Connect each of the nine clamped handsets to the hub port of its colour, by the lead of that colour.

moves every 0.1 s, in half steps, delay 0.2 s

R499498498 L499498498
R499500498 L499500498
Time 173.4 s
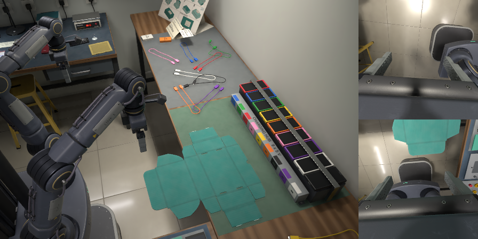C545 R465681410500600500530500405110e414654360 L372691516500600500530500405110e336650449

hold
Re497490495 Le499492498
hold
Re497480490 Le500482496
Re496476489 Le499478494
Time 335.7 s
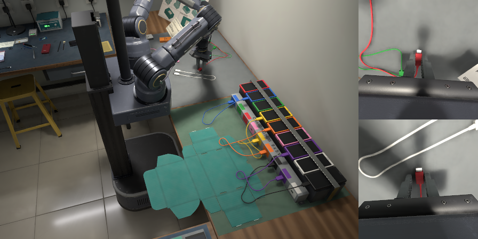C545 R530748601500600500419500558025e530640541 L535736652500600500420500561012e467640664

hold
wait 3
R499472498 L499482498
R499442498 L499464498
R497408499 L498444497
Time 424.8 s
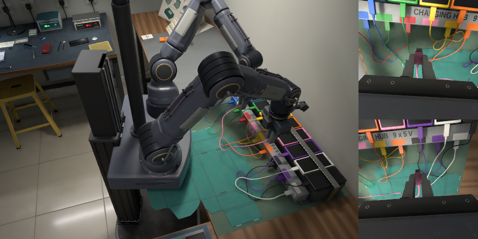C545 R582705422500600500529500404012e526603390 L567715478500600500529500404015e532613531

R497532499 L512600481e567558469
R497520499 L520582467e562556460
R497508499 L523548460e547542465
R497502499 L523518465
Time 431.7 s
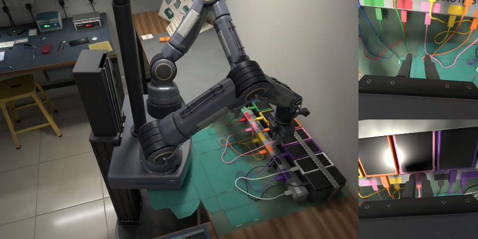C545 R599728442503600501528500404012e546620407 L559716472500600500528500404026e531610528

hold
hold
R497498499
hold
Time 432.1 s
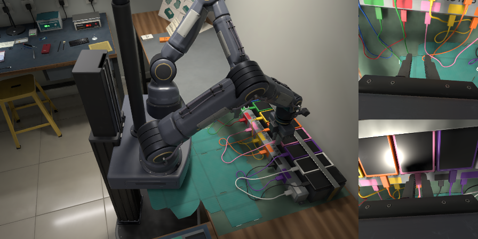C545 R599728442503600501528500404012e546620407 L559716472500600500528500404026e531610528

hold
hold
R497498499500500500511
hold
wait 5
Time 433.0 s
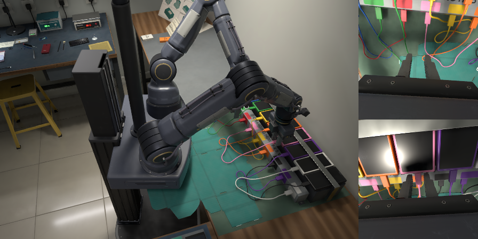C545 R599728442502600501528500404023e546620407 L559716472500600500528500404026e531610528

R495482496
R489458493498500501500
R468436482
R441428463499500503500
R423428450
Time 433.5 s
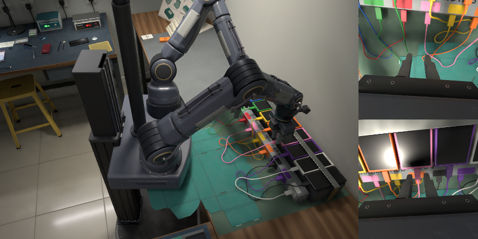C545 R597722442502600500528500404023e544618406 L559716472500600500528500404026e531610528

R416434446499500503500
R427454453
R442474462
R466490478
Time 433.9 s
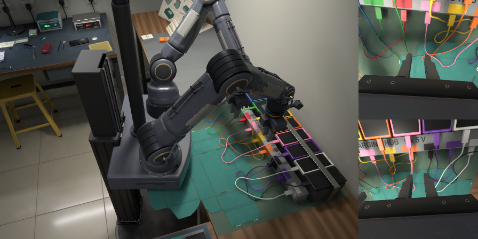C545 R582708432501600500528500404023e530605397 L559716472500600500528500404026e531610528

hold
hold
hold
hold
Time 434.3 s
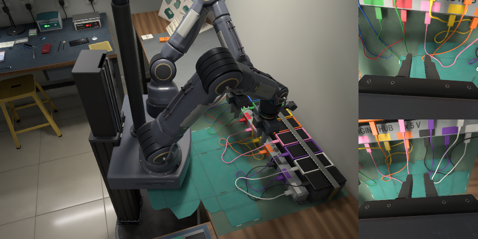C545 R576706428500600500528500404023e523601392 L559716472500600500528500404026e531611528

hold
hold
hold
hold
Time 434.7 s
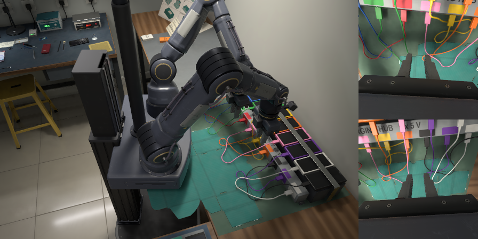C545 R576706428500600500528500404023e524601392 L559716472500600500528500404026e531611528

hold
hold
hold
hold
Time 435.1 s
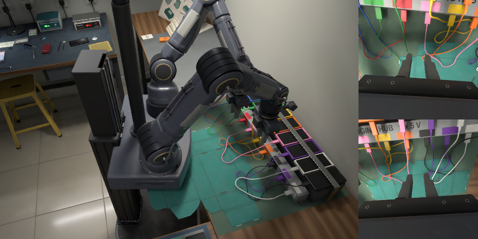C545 R576706428500600500528500404023e524601392 L559716472500600500528500404026e531611528

done
